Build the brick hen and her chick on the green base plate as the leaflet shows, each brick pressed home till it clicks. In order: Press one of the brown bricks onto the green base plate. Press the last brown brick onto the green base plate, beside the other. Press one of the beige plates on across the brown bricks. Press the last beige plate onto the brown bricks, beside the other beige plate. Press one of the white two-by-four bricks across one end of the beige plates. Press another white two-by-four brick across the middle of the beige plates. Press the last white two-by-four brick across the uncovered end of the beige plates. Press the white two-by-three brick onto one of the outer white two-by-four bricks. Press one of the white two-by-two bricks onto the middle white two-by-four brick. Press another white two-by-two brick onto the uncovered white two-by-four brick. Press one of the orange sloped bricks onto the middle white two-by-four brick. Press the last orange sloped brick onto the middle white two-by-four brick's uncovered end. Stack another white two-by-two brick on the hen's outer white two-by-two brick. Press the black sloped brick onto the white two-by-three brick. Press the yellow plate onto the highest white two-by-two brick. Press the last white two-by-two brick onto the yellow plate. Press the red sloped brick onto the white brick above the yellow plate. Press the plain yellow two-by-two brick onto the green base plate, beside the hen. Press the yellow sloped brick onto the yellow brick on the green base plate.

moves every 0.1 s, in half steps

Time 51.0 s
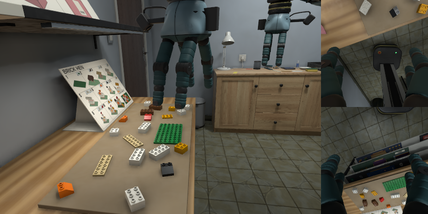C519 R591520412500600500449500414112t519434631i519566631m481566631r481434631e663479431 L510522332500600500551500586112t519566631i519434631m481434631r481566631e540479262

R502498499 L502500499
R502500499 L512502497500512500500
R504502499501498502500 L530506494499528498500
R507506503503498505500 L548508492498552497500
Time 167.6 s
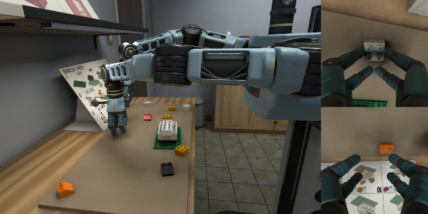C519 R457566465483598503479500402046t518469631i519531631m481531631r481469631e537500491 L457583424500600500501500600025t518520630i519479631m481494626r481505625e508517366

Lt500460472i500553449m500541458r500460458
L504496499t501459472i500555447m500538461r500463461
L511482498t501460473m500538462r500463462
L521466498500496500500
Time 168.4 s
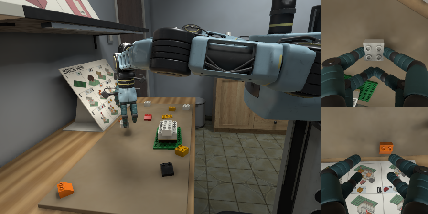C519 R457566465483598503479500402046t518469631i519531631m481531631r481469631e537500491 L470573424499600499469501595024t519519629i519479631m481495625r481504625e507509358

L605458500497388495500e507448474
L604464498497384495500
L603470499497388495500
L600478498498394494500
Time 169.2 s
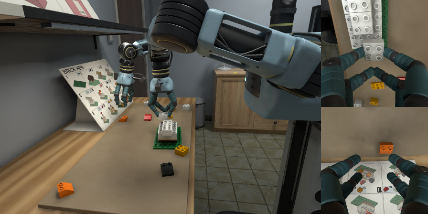C519 R457566465483598503479500402046t518469631i519531631m481531631r481469631e537500491 L502566424504600499401504514024t519519629i519479631m481495625r481504625e510495350

L533508499
L516504499
hold
hold
hold
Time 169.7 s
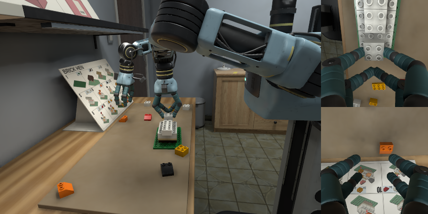C519 R457566465483598503479500402046t518469631i519531631m481531631r481469631e537500491 L505567424506600499401506509024t519519629i519479631m481495625r481504625e510494350

R503498501 Lt499461474i501555446
hold
L500500500
hold
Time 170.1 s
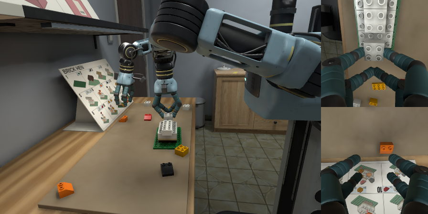C519 R457566465483598503479500402046t518469631i519531631m481531631r481469631e537500491 L505567424506600499401506509024t518519629i519479631m481495625r481504625e510494350

hold
hold
L502500492
L500500486
L501502483500498500500
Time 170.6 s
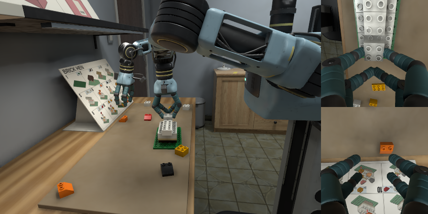C519 R457566465483598503479500402046t518469631i519531631m481531631r481469631e537500491 L505568423506600499401506509024t518519629i519479631m481495625r481504625e510494349

L499504484
L501506490
L501508494
L503508498
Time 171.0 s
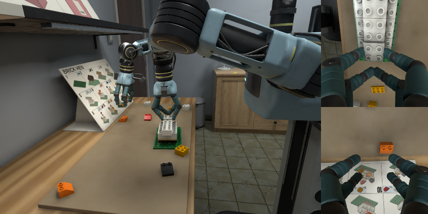C519 R457566465483598503479500402046t518469631i519531631m481531631r481469631e537500491 L505569421506600499401506508024t518519629i519479631m481495625r481504625e510495348

L502508499
L502512499
L502516499
R502500499 L501522497503500501500
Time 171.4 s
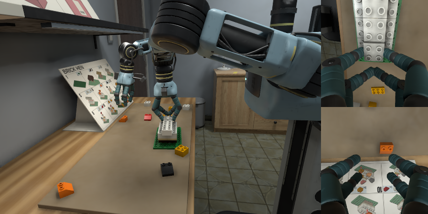C519 R457566465483598503479500402046t518469631i519531631m481531631r481469631e537500491 L505570421506600499400506508024t518519629i519479631m481495625r481504625e510495348

L501528497
Lt501460473i500555447
hold
L503526498
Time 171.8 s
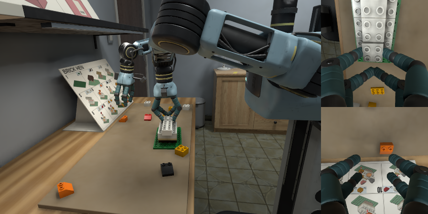C519 R457566465483598503479500402046t518469631i519531631m481531631r481469631e537500491 L504570421505600500400505508024t519517628i519477631m481495625r481504625e510496348

hold
hold
L504510495503502498500
L504496495
L501496494504502499500
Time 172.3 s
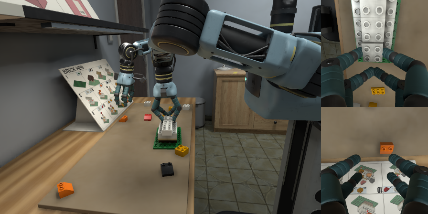C519 R457566466483598503479500402046t518469631i519531631m481531631r481469631e537500491 L504570421506600500401506509024t519517628i519477631m481495625r481504625e510496348

hold
hold
L503500498
L503506501
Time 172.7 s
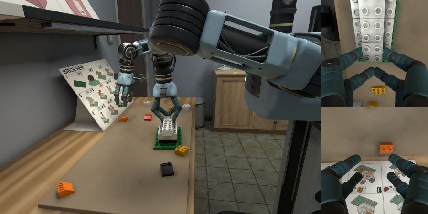C519 R457566465483598503479500402046t518469631i519531631m481531631r481469631e537500491 L504570421506600501401506510024t519517628i519477631m481495625r481504625e510496346

L503512501e501500504
L503518501503500501500t499463475
L503520501
L503518501
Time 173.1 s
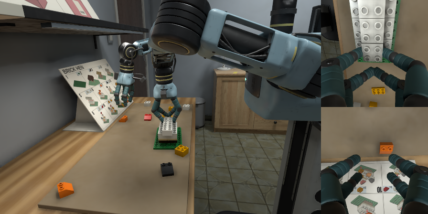C519 R457566465483598503479500402046t518469631i519531631m481531631r481469631e537500491 L504571421506600502401505510024t519517628i519477631m481495625r481504625e510495347

hold
hold
L503522501503500501500
L503526501
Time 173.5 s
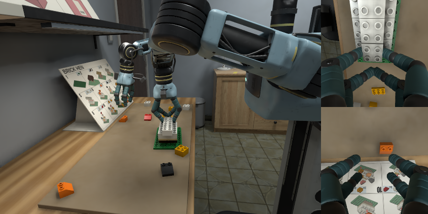C519 R457566465483598503479500402046t518469631i519531631m481531631r481469631e537500491 L504571421506600502401506510024t518517628i519477631m481495625r481504625e510496347

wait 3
L503528501
hold
hold
L503514501t500479490i500538481m500523484r500477484
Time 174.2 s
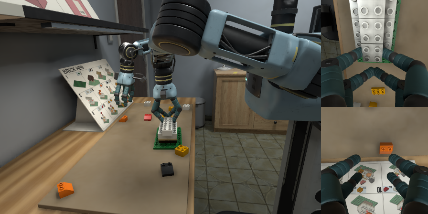C519 R457566465483598503479500402046t518469631i519531631m481531631r481469631e537501491 L504571421506600502401506509024t518516627i519477630m481495625r481504625e510496347

L503502501500500500500t500501500i500500501m500501500r500501500
L503498501t500502500i500498500m500498500r500502500
L503498501t500504500i500496500m500496500r500504500
L504496499t500507501i500495499m500488502r500512502
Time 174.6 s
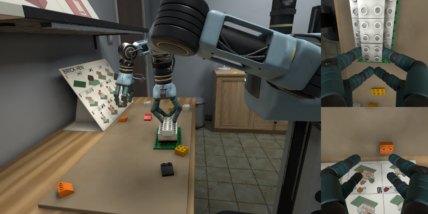C519 R457566465483598503479500402046t518469631i519531631m481531631r481469631e537501491 L504571421507600501401507509030t518519627i519473631m481492626r481507625e510496347

L504494499t500511503i500495500m500485504r500516504
L502484499i500497500m500485504r500516504
L502476499t500504502i500501500m500488503r500512503
L502472499t500500501r500508502
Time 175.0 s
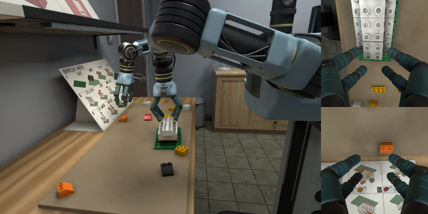C519 R457566465483598503479500402046t518469631i519531631m481531631r481469631e537500491 L504569421506600502401506509043t518529630i519470631m481477630r481523629e510495346

L502474499
L502482499m500497501r500503501
Li500501501
hold
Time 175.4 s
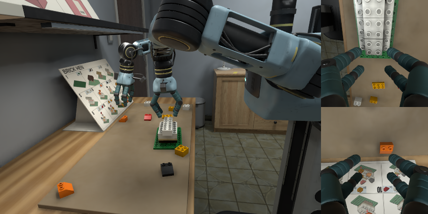C519 R457566465483598503479500402046t518469631i519531631m481531631r481469631e537500491 L504565421507600502401506509041t518528631i519471631m481473631r481527631e511493346

hold
L505496497498498508500t500494500i500506500m500506500r500495500
L508492494497498514500t500488500i500513500m500512500r500489500
L507494496497498514500t500488500m500512500r500489500
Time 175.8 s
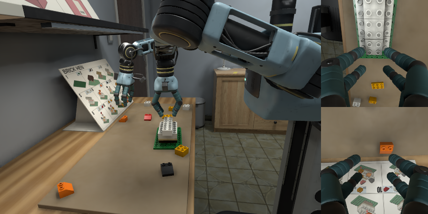C519 R457566465483598503479500402046t518469631i519531631m481531631r481469631e537500491 L505564420502600501400501508026t518520631i519479631m481479631r481522631e511492346

L506498498t500488500i500513500m500512500r500489500
Lt500496499i500508498m500507498r500494498
L502504499t500482492i500528486m500527486r500473487
Lt500497500i500503500m500503500r500496500
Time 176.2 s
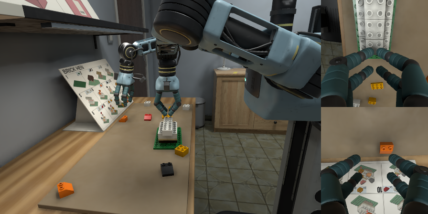C519 R457566465483598503479500402046t518469631i519531631m481531631r481469631e537500491 L505565420500600500400500508000t518508628i519496627m481495627r481506627e512491346

L502504499
L502504499t500503502i500497502m500497502r500503502
L502504499t500494498i500510496m500509497r500491497
L502504499t500501501i500498501m500499501r500501501
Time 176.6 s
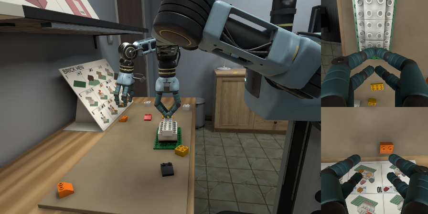C519 R457566465483598503479500402046t518469631i519531631m481531631r481469631e537500491 L505565420500600500400500508000t518508630i519495629m481494629r481507629e512491346

hold
L502504499m500496502
hold
L502506499
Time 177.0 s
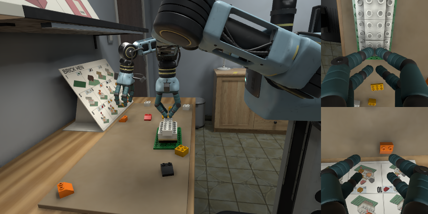C519 R457566465483598503479500402046t518469631i519531631m481531631r481469631e537500491 L505566420500600500400500508002t518509631i519491631m481490631r481510631e511491346

L502508499i500498501
L502510499t500502501i500497501
L503514501
L501518502t500503501
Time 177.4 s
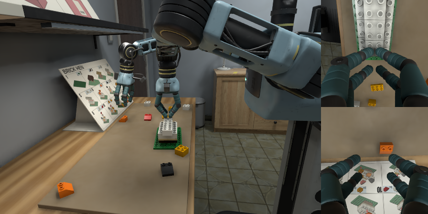C519 R457566465483598503479500402046t518469631i519531631m481531631r481469631e537500491 L505566420499600500400499508002t519509631i519491630m481490631r481510631e511491347

L503522501i500496501
hold
Li500496502
Li500497502m500501500r500499500
Lt500497499i500505499m500508497r500492497
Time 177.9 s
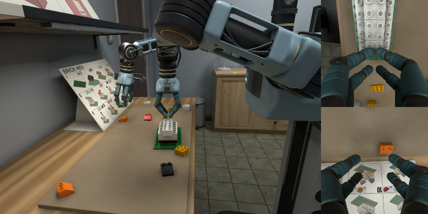C519 R457566465483598503479500402046t518469631i519531631m481531631r481469631e537501491 L505566420499600499400499508002t519509630i519491629m481490631r481510631e511491347

Lt500493497i500512495m500515493r500486493
R501502497 Lt500490496i500515493m500517491r500483492
R497510485500502500500 Lr500487493
R497520471 L506516498t499491497i500514492m500517490r500484491
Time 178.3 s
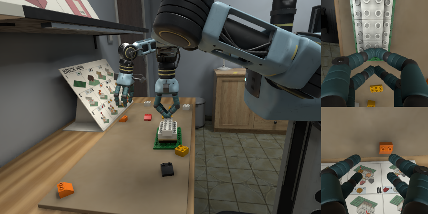C519 R457567465483598503479500402046t518469631i519531631m481531631r481469631e537501490 L504567420498600499400499508000t519507628i519495628m481495629r481506629e511492347

R494524463 Lt499490496i500516491m500519489r500482490
R497518473500502500500 Lt499489496i500516491r500481489
Lt500489496i500516491m500519489
hold
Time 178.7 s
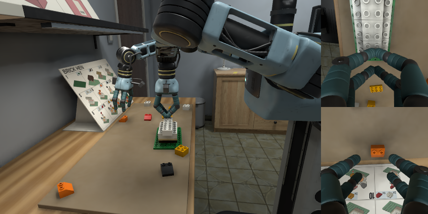C519 R456570460483599504478500402046t518469631i519531631m481531631r481469631e535503487 L504567420498600499400498508000t519506627i519496628m481495629r481505629e511492347

Lt500490496r500482489
L502500499500500500500m500518489
Lt500491496i500515491r500483489
Li500514491m500517489
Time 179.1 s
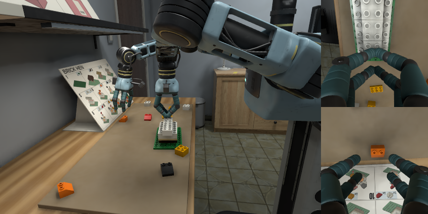C519 R456570460483599504478500402046t518469631i519531631m481531631r481469631e535503487 L504567420498600498400498509000t519506628i519496628m481495629r481505629e511491348

Lt500492496r500484490
Lm500516489r500485490
L502498499t500494496i500512492m500514490r500486491
L502494499t500504500i500500498m500501497r500499497
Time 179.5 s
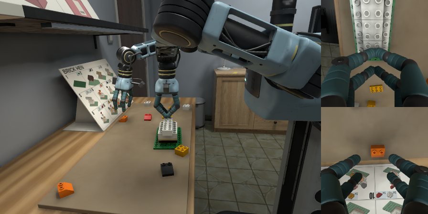C519 R456570460483598504478500402046t518469631i519531631m481531631r481469631e535503487 L504567420498600499400498509000t519507628i519496627m481495628r481506628e511492347

L501486497t500520503i500480503m500481502r500519502
L494474492t500528503i500469504m500470503r500530503
L484470479500502500500t500523503i500472504r500527504
L461478456500510500500t500512501i500483502m500483502r500516502
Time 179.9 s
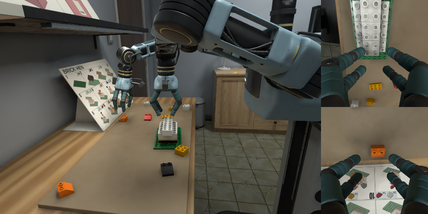C519 R456570460483598504478500402046t518469631i519531631m481531631r481469631e535502487 L503563419498600499400498509042t519531631i519473631m481472631r481528631e512490345

L440492432500518500500t500503500i500494500m500494500
L421504411500526500500t500499500i500499500m500499500r500501500
L411512398500532500500m500501500
L406518395500540500500i500501500r500499500
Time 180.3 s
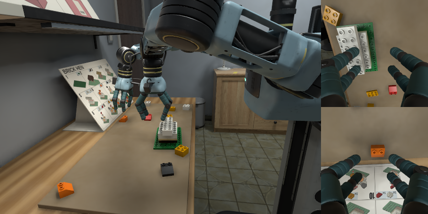C519 R456570460483598504478500402046t518469631i519531631m481531631r481469631e535503487 L491563405499600500403499522050t519533631i519467631m481467631r481533631e512494333

L405520393500544500500
L404522391500548500500t500499500m500501500r500499500
L404520391498548501500i500501500r500499500e509528453
L402522392498550501500m500501500e507526467
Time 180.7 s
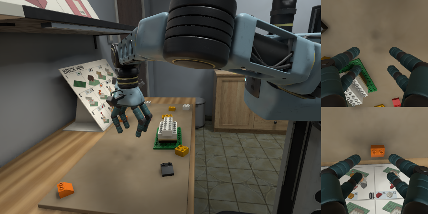C519 R456570460483598504478500402046t518469631i519531631m481531631r481469631e535502487 L473566386500600501413499548049t519532631i519467631m481467631r481533631e514500321

L403520394499550503500t500499500i500501500r500498500e503526476
L402522392500548500500i500501500m500501500e500530486
L403518394499546503500m500501500r500499500
L408518398498540501500
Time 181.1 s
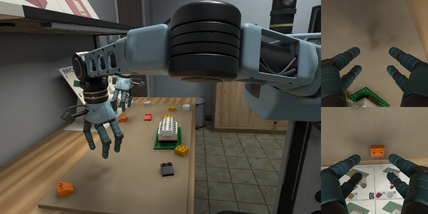C519 R456570460483598504478500402046t518469631i519531631m481531631r481469631e535503487 L456570367501600501430500572047t519532631i519468631m481468631r481531631e515505318

L416514407499536503500
L427510419499528503500
L438506433499520503500
L451504448498512501500
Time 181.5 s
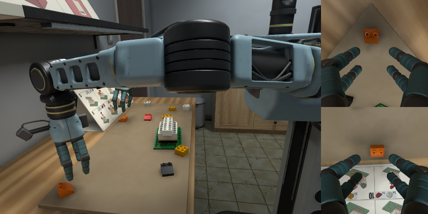C519 R456570460483598504478500402046t518469631i519531631m481531631r481469631e535502487 L443573352501600502445499583047t519532631i519468631m481468631r481531631e512509320

L467500464498508501500
L482498483
L494498494
hold
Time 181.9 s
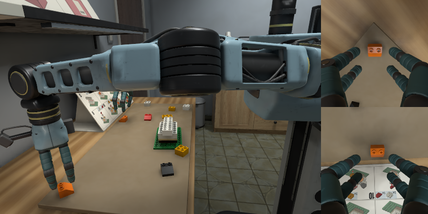C519 R456570460483598504478500402046t518469631i519531631m481531631r481469631e535502487 L438573347501600501448500585047t519532631i519468631m481468631r481531631e511511324

L503498501499500503500
hold
hold
hold
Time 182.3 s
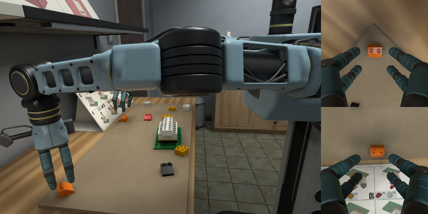C519 R456570460483598504478500402046t518469631i519531631m481531631r481469631e535502487 L438573347500600501448499585047t519532631i519468631m481468631r481531631e511511323

hold
hold
L504498502
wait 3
R492512498
R482524495
R479542494500498500500
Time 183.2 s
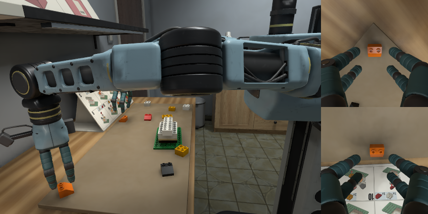C519 R454572459483599504478500402046t518469631i519531631m481531631r481469631e534504485 L438573347500600501448499585047t519532631i519468631m481468631r481531631e511511323

R488550496
R496550498
R501540502
R503524501
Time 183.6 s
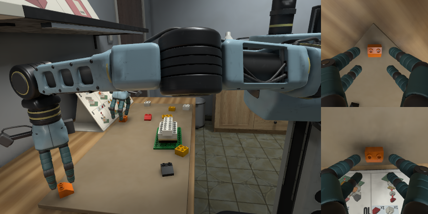C519 R452580459484599504479500402046t518469631i519531631m481531631r481469631e532510483 L438573347500600501448499585047t519532631i519468631m481468631r481531631e511511323

hold
hold
hold
Rt500506500i500494500m500494500r500505500 L504498502
Rt500512500i500488500m500488500r500511500
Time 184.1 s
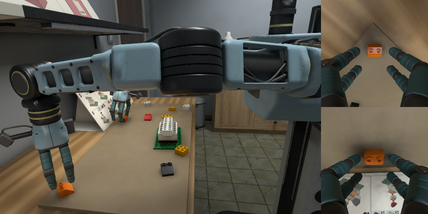C519 R452582459483599504479500402045t518470631i519531631m481530631r481469631e532510482 L438573347500600501448499585047t519532631i519468631m481468631r481531631e511511323

Rt500512500i500488500r500512500
Rt500512500i500488500m500488500r500511500
Rt500501499i500498499m500499500r500501500
Rt500517492i500473488m500477490r500523490
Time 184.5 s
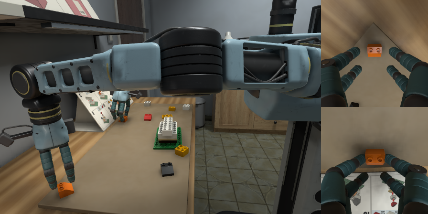C519 R452582459483599504479500402028t518479632i519523632m481518631r481481631e532510482 L438573347500600501448499585047t519532631i519468631m481468631r481531631e511511323

Rt500533480i500453467m500459470r500542470
Rt500541470i500445448m500452452r500549453
R504494502t500539472m500464463r500536463
R504476499t501540472i500444446m500463463r500537463
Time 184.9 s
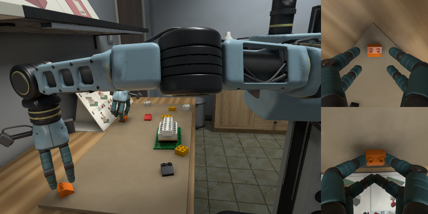C519 R452582459483599504479500402024t518482629i519522631m481504624r481495625e532510483 L438573347500600501448499585047t519532631i519468631m481468631r481531631e511511323

R508454494t501539473
R526440471500498500500
R547436445498496501500
R569446413498494501500
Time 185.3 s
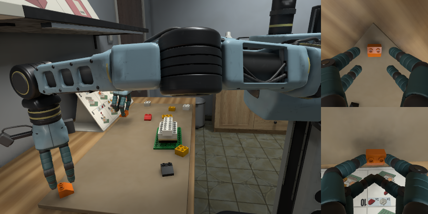C519 R455573454483598503480500402024t519482629i519522631m481504625r481495625e534504484 L438573347500600501448499585047t519532631i519468631m481468631r481531631e511511323

R585458393496490501500
R593472380494488499500
R597482378494488499500
R595490379494488499500
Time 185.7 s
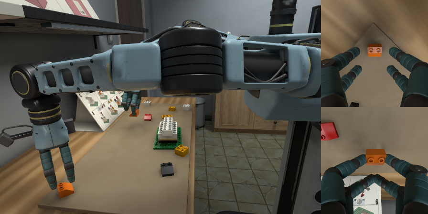C519 R470567434482598500486498401024t519482629i519522631m481504625r481495625e537495484 L438573347500600501448499585047t519532631i519468631m481468631r481531631e511511323

R591494384494490499500
R581498398496492498500
R569500413496494498500
R554500433e498486465
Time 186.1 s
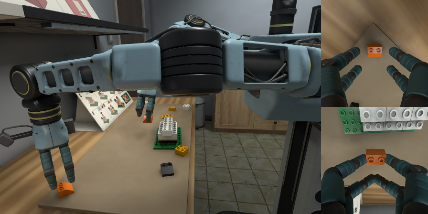C519 R485567416482598498491496401024t519482629i519522631m481504625r481495625e537491478 L438573347500600501448499585047t519532631i519468631m481468631r481531631e511511323

R542500451497496499500
R526500473
hold
hold
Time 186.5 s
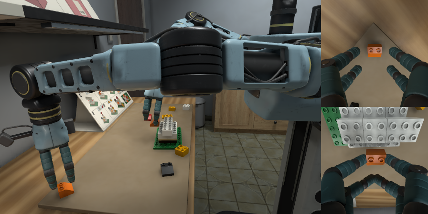C519 R490567409482598496492495400024t519482629i519522631m481504625r481495625e537489475 L438573347500600501448499585047t519532631i519468631m481468631r481531631e511511323

R503500501t499539474
hold
L504498502
R510500501500498500500 L513506508
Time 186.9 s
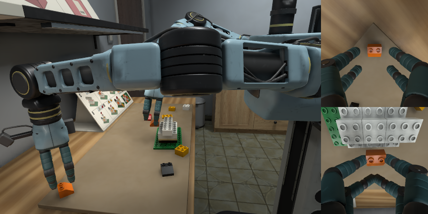C519 R490567409483598496493495400024t518482629i519522631m481504625r481495625e537489475 L438573347500600501448499585047t519532631i519468631m481468631r481531631e511511323

R517500501 L522516514497500499500
R520502501500496500500 L522532514
R520504501498496501500 L517540511
R514504503 L509542506
